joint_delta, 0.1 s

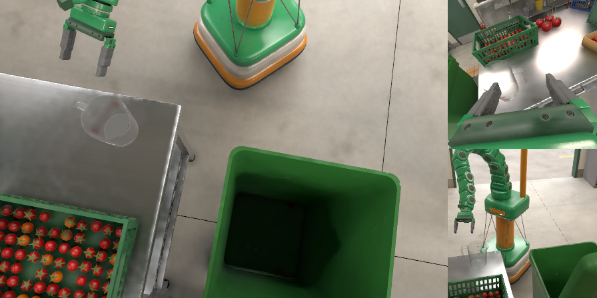R joints -10 8 23 33 -17 -9 142, 710 174 187, 75 44 -50, 48 -87 -6, 94. Camera 630 661 983, -10 -14 -98, -82 57 0

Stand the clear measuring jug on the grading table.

done
